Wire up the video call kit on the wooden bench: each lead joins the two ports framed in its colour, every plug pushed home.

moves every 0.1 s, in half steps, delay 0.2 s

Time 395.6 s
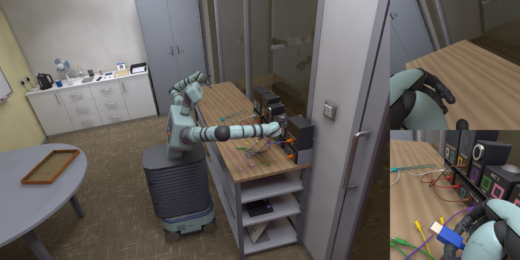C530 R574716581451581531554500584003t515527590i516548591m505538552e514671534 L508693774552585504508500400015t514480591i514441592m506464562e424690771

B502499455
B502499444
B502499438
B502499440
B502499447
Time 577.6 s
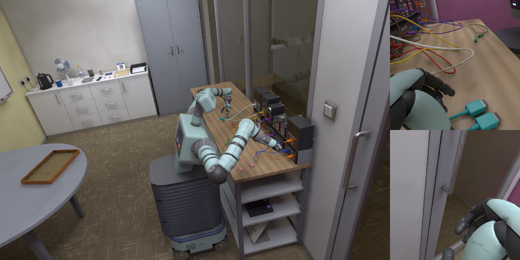C530 R580693515541585532562500422013t514521590i514557591m505537562e501687469 L532741733447579469449500586050t513503604i512418606m505463562e488689728

hold
hold
hold
L496496499
L494496501500498500500 B499500498
L493496505e506500497 B498500495
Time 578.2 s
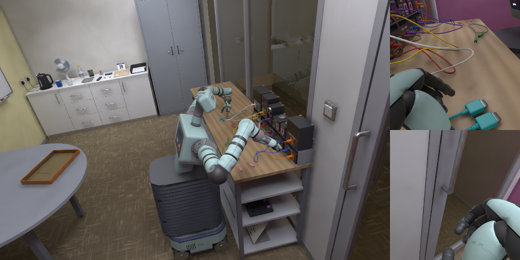C530 R580693515541585532562500422013t514521590i514557591m505537562e501687469 L532742733447579469449500586050t513503604i512418606m505463562e491685726

L489496508500498500500e508502499 B496500492
L486496511500496500500e504502499 B495501490
L483498516500494500500 B494501488
L481498520500494500500 B493501486
L479498520500494500500 B492501483
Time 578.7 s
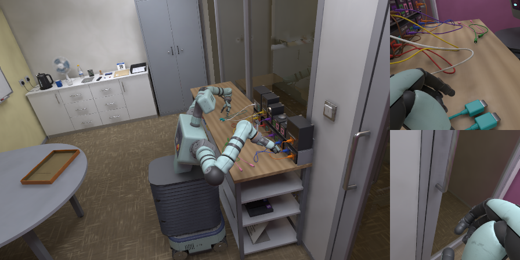C530 R576693511542585531560500420013t514521590i514557591m505537562e497687467 L532741733447579469449500586050t513503604i512418606m505463562e492684725

L478496523500492500500 B492501482
L476496525500492500500 B491500480
L477496527502492500500 B490500479
L474496525502490500500 B489501478
L471496528500490500500 B489502478
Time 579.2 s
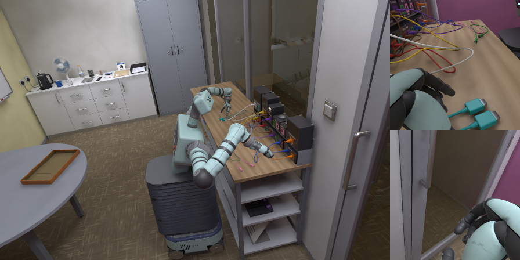C530 R566693502544585528555500416013t514521590i514557591m505537562e484687464 L532742734447579469449500586050t513503604i512418606m505463562e494686723

L471498530500492500500 B489501477
L475498529500492500500 B489501477
L476496525500490500500 B490501478
L474496525500492500500 B490501479
L476498525500492500500 B490501480
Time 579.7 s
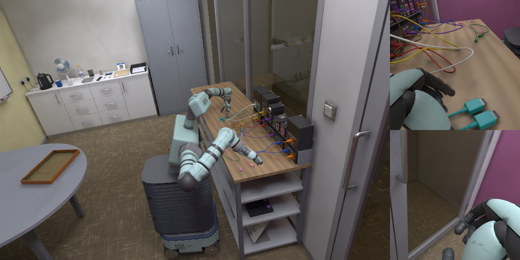C530 R551693492546585524547500412013t514521590i514557591m505537562e467687461 L531742734448579469448500586050t513503604i512418606m505463562e496688720

L478498523500492500500 B491501481
L479496520500494500500 B492501483
L481496518502494500500 B493501485
L485496515502494500500 B494501487
L486498513 B495500489
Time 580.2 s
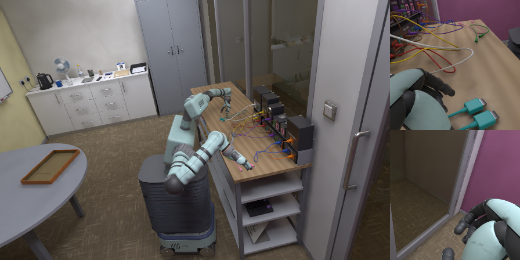C530 R539693484548585521541500409013t514521590i514557591m505537562e452687459 L531742734448579468448500586050t513503604i512418606m505463562e498691717

L490498510500498500500 B496500491
L493496505500498500500 B497500494
hold
hold
L498496498
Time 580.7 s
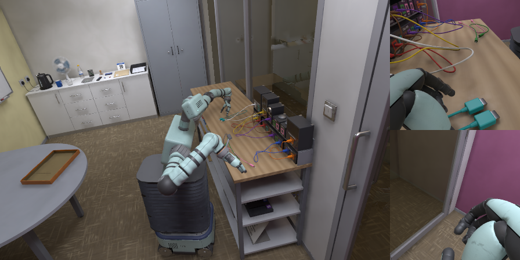C530 R533693481548585519537500407013t514521590i514557591m505537562e444687459 L531742734448579469448500586050t513503604i512418606m505463562e500692715

hold
hold
hold
L485504505507500503500
L474514513513502506500
L474520513513502506500e479498506
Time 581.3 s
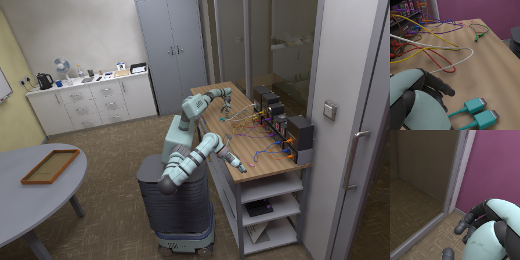C530 R533693481548585519537500407013t514521590i514557591m505537562e444687459 L531742734448579469448500586050t513503604i512418606m505463562e500692715

L479524508511500504500
L487522505
L493518497
L495510487
L496502476
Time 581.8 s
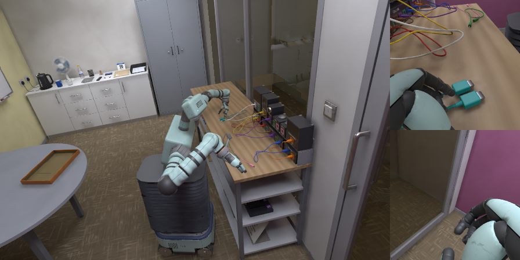C530 R533693481548585519537500407013t514521590i514557591m505537562e444687459 L526748738444580477449490585050t513503604i512418606m505463562e495691717

L496498470502500500500
L496496470
L498496476
L499496484i500500499
hold
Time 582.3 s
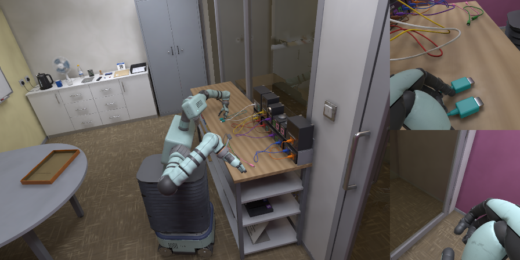C530 R533693481548585519537500407013t514521590i514557591m505537562e444687459 L525750732444580477449489585049t513503604i513418606m505463562e489688718

hold
hold
hold
Lt500497497i500505494
L497496496498500498500t500495494
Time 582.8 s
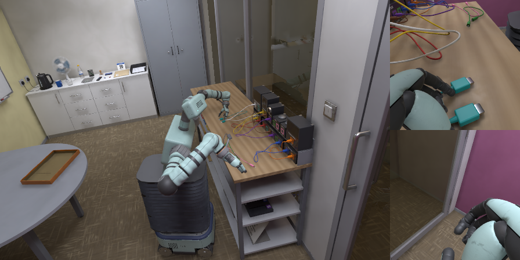C530 R533693481548585519537500407013t514521590i514557591m505537562e444687459 L525750730444580477449489585049t513503604i513418605m505463562e488687719

Lt500495494i500504494
L496498499498500498500t500495493i500504494
L496498499t500495493i500505494
L497498496498500498500t500495493i500505494
L497498496t500495495i500504496
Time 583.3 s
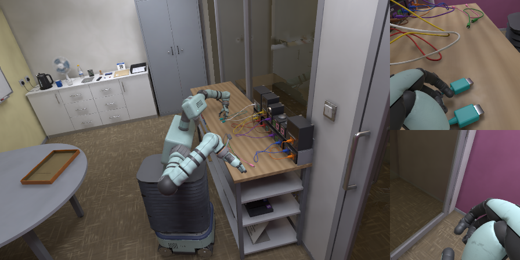C530 R533693481548585519537500407013t514521590i514557591m505537562e444687459 L525750730445580476449490586041t513497598i513425598m505463562e488687719

L495500497498500498500t500495498i500504498
L495500497496500499500t500495499i500504499
L496500499t501495500i501505500
L496502499498500498500t501495500i501505500
L495502497497500496500i501505500
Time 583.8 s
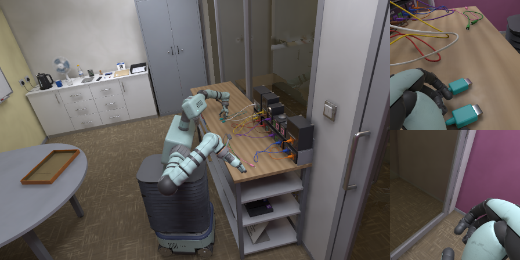C530 R533693481548585519537500407013t514521590i514557591m505537562e444687459 L525750729446580474449494586028t513488591i513433591m505463562e488688719

L497502496497500496500i500505500
L497502496498500498500t500498500i500505500
L495504497496500499500i500505500
L495504497495500497500t500498500i500505500
L496504499t500496500i500505500
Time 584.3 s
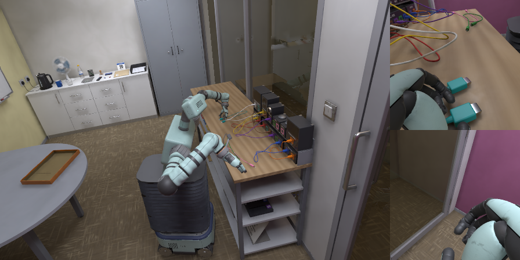C530 R533693481548585519537500407013t514521590i514557591m505537562e444687459 L524752729447580472449496586019t514483591i514440591m505463562e488688719

L496502499498500498500t501496500i501505500
Lt501496500i501505500
L498498498t501496500i501505500
Lt500499500i500501500
Lt501488494i502512493m500500499
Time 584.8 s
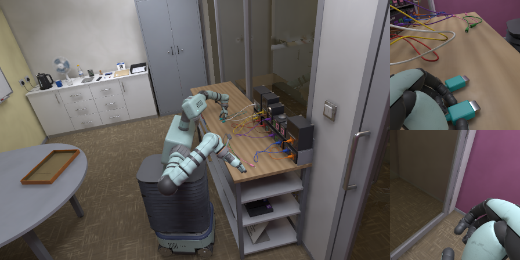C530 R533693481548585519537500407013t514521590i514557591m505537562e444687459 L524754728449580469449500586010t514479591i515448592m505464562e489689719

Lt503476486i505522483m501500497
L498496498t504469478i507527474
Lm500500497
Lt504468476i508529473m500500497
hold
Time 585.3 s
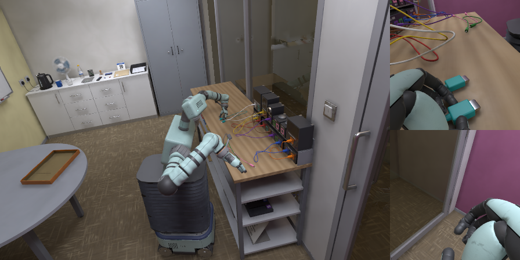C530 R533693481548585519537500407013t514521590i514557591m505537562e444687459 L524754728449580469449500586008t515476591i515448592m506464559e489689719

Lm500500497
hold
hold
L500488500i508531471m500500498
L501476504
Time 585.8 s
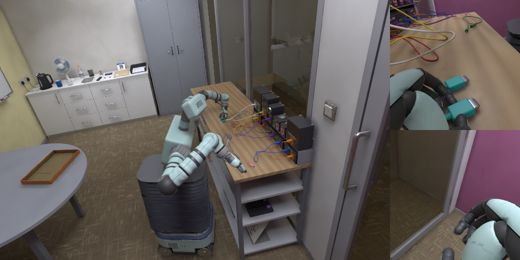C530 R533693481548585519537500407013t514521590i514557591m505537562e444687459 L524754728449580469449500586007t516475591i515447592m505463555e489689719

L500464510
L501456516m500499499
L504452520
L503456518
L502472510
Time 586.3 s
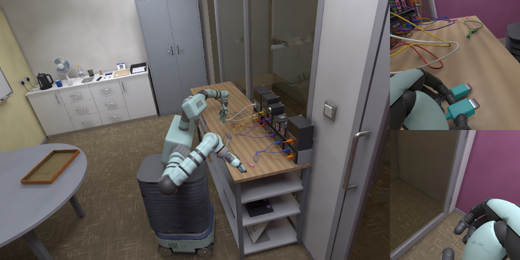C530 R533693481548585519537500407013t514521590i514557591m505537562e444687459 L524747731449580469449500586007t516474591i515447592m505463553e488688719

L498490502
hold
hold
hold
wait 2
Le511496496
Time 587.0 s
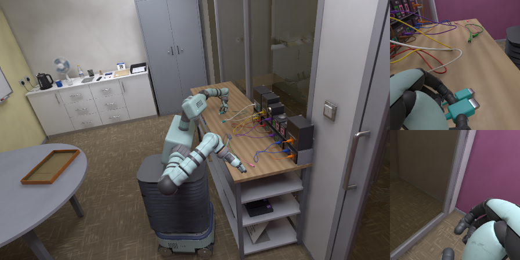C530 R533693481548585519537500407013t514521590i514557591m505537562e444687459 L525741734449580469449500586007t516474591i515447592m505462553e490688718

L500494498
L510484490495490493500
L523474479489478486500
L535460471482468479500
L544448463475460474500
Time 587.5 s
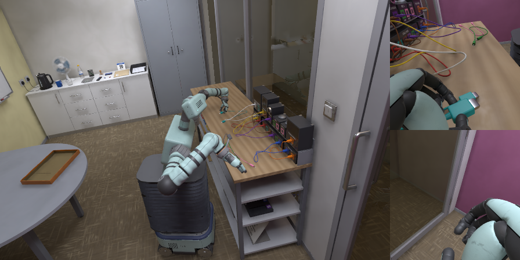C530 R533693481548585519537500407013t514521590i514557591m505537562e444687459 L527740732453581464444504583007t516474591i515447592m505462553e490687718

L549442456469458475500
L550440452465462478500
L549438448462466483500
L546438444461468485500
L538440444461472489500e468494502
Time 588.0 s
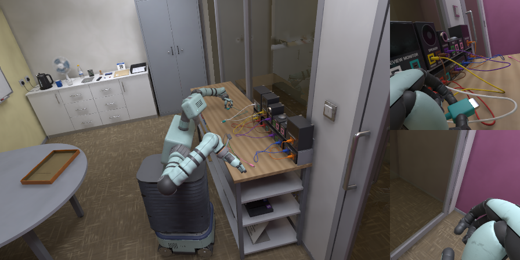C530 R533693481548585519537500407013t514521590i514557591m505537562e444687459 L542726720487573433424536554007t516474591i515447592m505462553e477686721

L532444443462476493500e471494499
L528448444463478497500e472500501
L524448445463480499500
L521448441464482503500
L521450437463484507500
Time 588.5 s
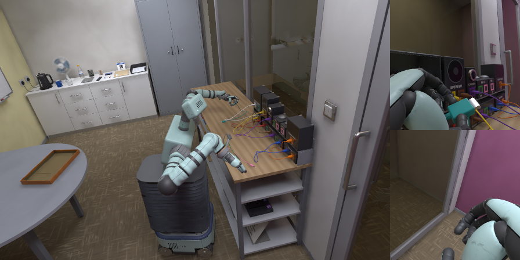C530 R533693481548585519537500407013t514521590i514557591m505537562e444687459 L553710704510545411418554518007t516474591i515447592m505462553e467685721

L521452429463484511500
L522452421462484515500
L522460414464484523500
L522472410466484533500e496506501
L516488422469480539500
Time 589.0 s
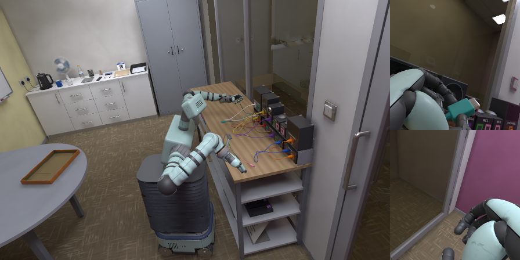C530 R533693481548585519537500407013t514521590i514557591m505537562e444687459 L560696684522514403412546487007t516474591i515447592m505462553e461685721

L511502441473476540500
L505510460482478534500t502471476
L500508480488484525500
L501504494492486520500
L499504494493488518500e496586503
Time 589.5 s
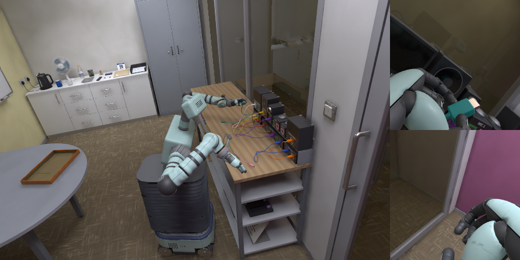C530 R533693481548585519537500407013t514521590i514557591m505537562e444687459 L565696668538501407408509462007t515474591i515447592m505462553e458688721

L495508485494490520500
L499514476493484530500
L504516479493472538500e532552496
L504520479496468542500t506472478i508532470e539496503
L502522479502470542500e546458508
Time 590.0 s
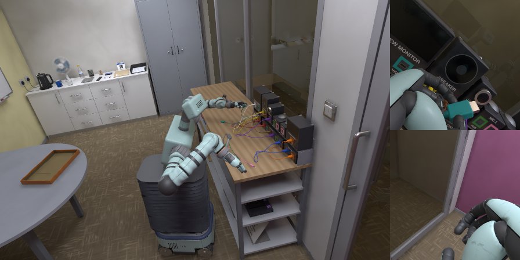C530 R533693481548585519537500407013t514521590i514557591m505537562e444687459 L565699664550504414415485450007t512473590i515446592m505462553e458710722

L501524482508472541500e552434506
L501522484513472538500e559418501
L501522486519474535500
L501522486522476532500
L501520486526476532500
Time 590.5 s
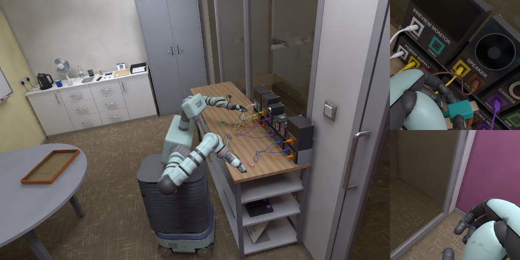C530 R533693481548585519537500407013t514521590i514557591m505537562e444687459 L567707659566531432443461428007t512473591i515446592m505462553e470700722

L500520488530476529500
L500520488533476526500
L499520486533474526500
L501522486535468524500
L502522487535464522500e585412390
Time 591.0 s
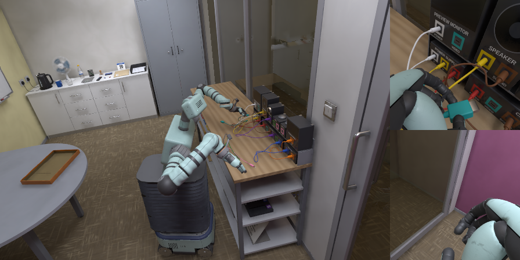C530 R533693481548585519537500407013t514521590i514557591m505537562e444687459 L568714657567561457469470410007t512473591i515446592m505462553e489674714

L503524485534462520500
L506526487534462520500
L520538490525472514500
L540548495511488506500
L551550499
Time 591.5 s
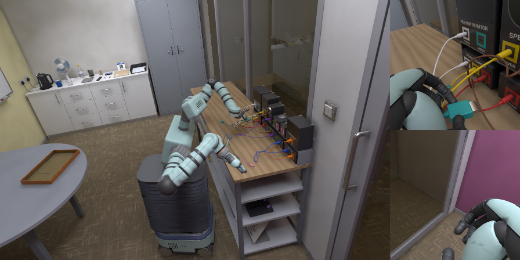C530 R533693480548585519537500407013t514521590i514557591m505537562e444687459 L570724654557582506509502400007t512473591i515446592m505462553e512653685

L551546502e542544484
L549536501e536542487
L549528501
L545524502
L541524502
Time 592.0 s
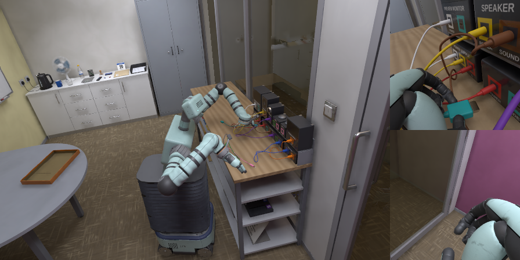C530 R533693481548585519537500407013t514521590i514557591m505537562e444687459 L582736654555583511512505401007t512473591i515446592m505462553e525662675

L535524502
L527524503
L521520502
L513514502
L504506501
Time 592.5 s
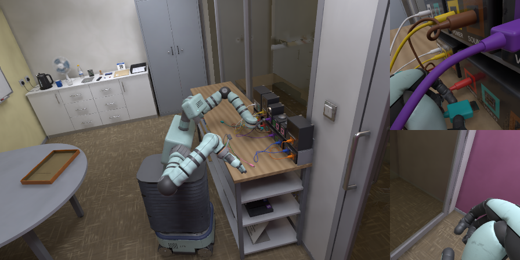C530 R533693481548585519537500407013t514521590i514557591m505537562e443687459 L594744654555583510512504401007t512473591i515446592m505462553e530669671

hold
L498496502
hold
hold
hold
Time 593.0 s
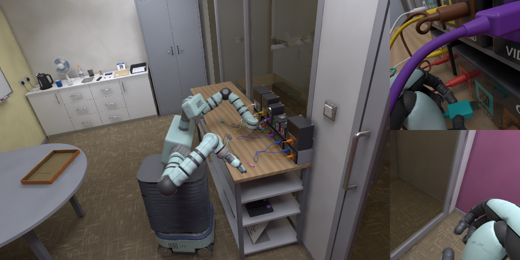C530 R533693481548585519537500407013t514521590i514557591m505537562e443687459 L595746654556583510511504401007t512473591i515446592m505462553e532671670

L498498502
L499498504
L499498504500498500500
hold
L498496502
hold
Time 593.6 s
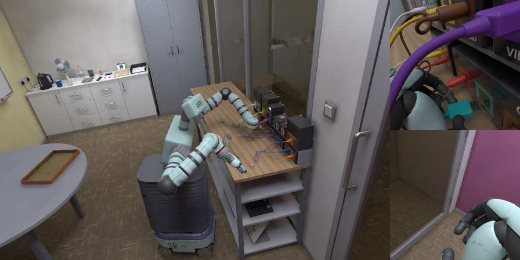C530 R533693481548585519537500407013t514521590i514557591m505537562e443687459 L595746654556583510512504401007t512473591i515446592m505462553e532671670

hold
L500496500500492498500t507472478i508532469
L502496502498482498500
L502496502498478498500
L502496502499478496500
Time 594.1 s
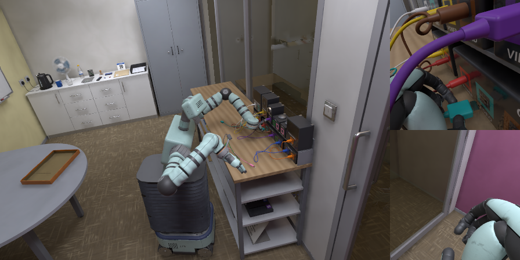C530 R533693481548585519537500407013t514521590i514557591m505537562e443687459 L595746654556582512515504401007t513473591i515446592m505462553e532671670

L500496500
L498496500500496500500
hold
hold
hold
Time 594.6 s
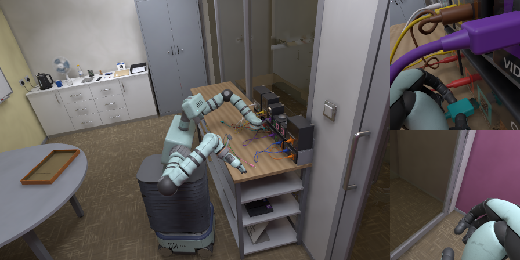C530 R533693480548585519537500407013t514521590i514557591m505537562e443687459 L596746654555582519528503404007t516474591i515446592m505462553e534672666

hold
L501498504502516502500
L503500504505528503500
L505498505503522504500
L507498505500512502500
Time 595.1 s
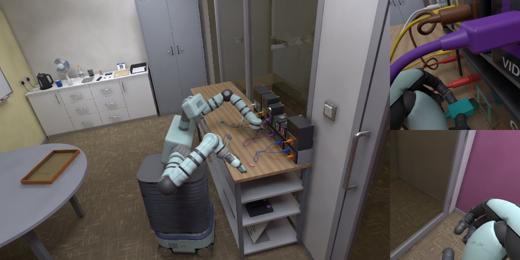C530 R533693480548585520537500407013t514521590i514557591m505537562e443687459 L597746654555582517524504403007t516474591i515446592m505462553e533672667

L507498503
L507498503
hold
hold
hold
